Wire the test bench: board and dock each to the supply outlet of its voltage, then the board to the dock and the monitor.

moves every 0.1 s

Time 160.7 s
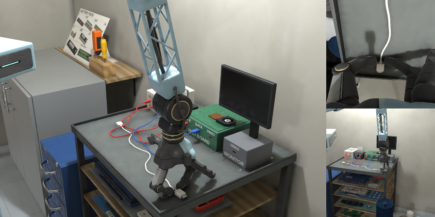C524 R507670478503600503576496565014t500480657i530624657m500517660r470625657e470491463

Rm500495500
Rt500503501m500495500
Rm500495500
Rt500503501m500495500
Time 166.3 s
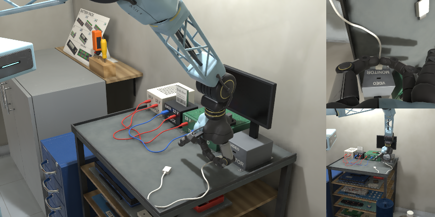C524 R538660503505598517440489580000t500485658i530624657m500507660r470618663e472510438

Rr500507494
hold
Rr500507494
Rr500505496
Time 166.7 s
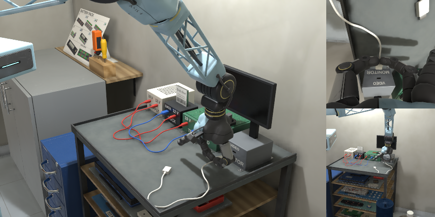C524 R538660503505598517440489580000t500485658i530626656m500507660r470624657e472510438

hold
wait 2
R501500502500501497500
R503500505500502494500
R507499510501502491500
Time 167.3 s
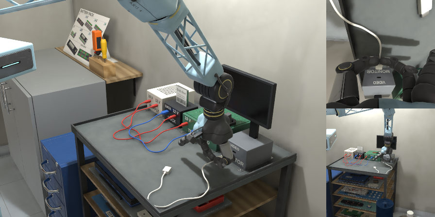C524 R539660505509598517441492580000t500485658i530626656m500507660r470625657e472508441

R510500512501502491500e502489519
R510500511501502494500
R508499507
R505499503500500499500
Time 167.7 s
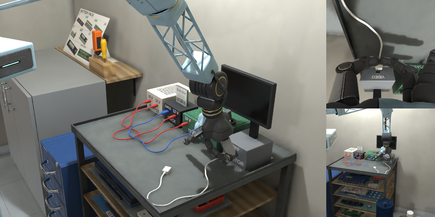C524 R544660509518597517443496582000t500485658i530626656m500507660r470625657e473506447

hold
hold
hold
R501499500
R503499501
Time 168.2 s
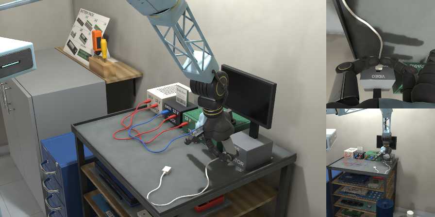C524 R544660509519597517442496582000t500485658i530626656m500507660r470625657e473506447

R504499502
R505500503
R505500503
R504500503
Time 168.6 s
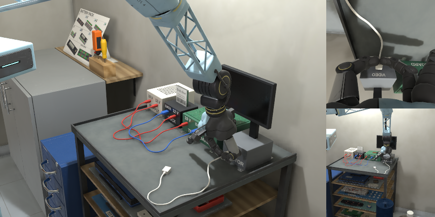C524 R546660510519597517442496582000t500485658i530626656m500507660r470625657e474507447

R504499503
R505499504
R507499505
R508499506
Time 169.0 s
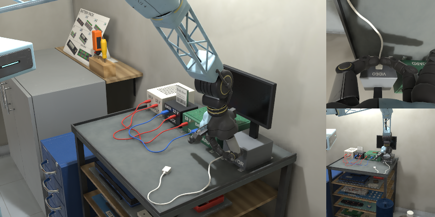C524 R548660511518597517443496582000t500485658i530626656m500507660r470625657e474508448

R508499507
R509499508
R510499509
R511498508
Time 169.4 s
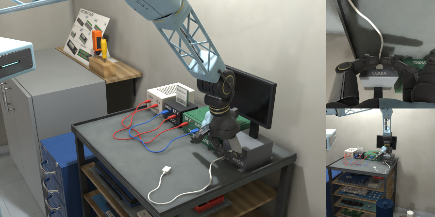C524 R549660512518597517443496582000t500485657i530626656m500507660r470625657e475510448

R512498509
R513498510
hold
hold
R510497508
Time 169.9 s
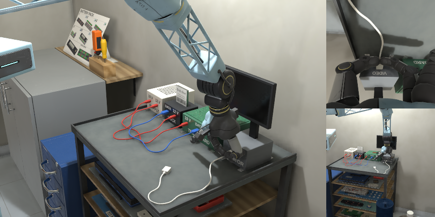C524 R549660512518597517443496582000t500486657i530626656m500508659r470625657e475510449

R508497506
R505498504
R502498502
R500499501
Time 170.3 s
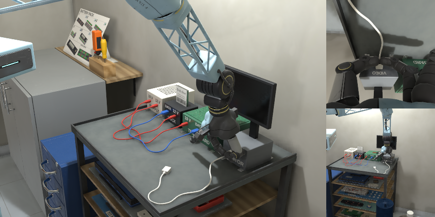C524 R549660512519597517443496582000t500485658i530626656m500507660r470625657e474509449

R499499500
R499499499
R499500499
hold
hold
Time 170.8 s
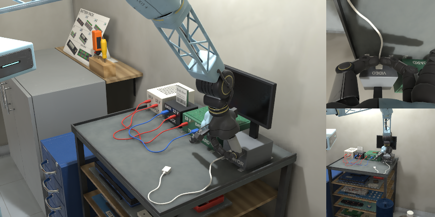C524 R549660511519597517442496582000t500485658i530626656m500507660r470625657e474509448

Rt500499500i500499501m500507500r500499500
Rt500496500m500512500
Rt500491501m500517500r500501499
R500499501t500492500m500510500r500505496
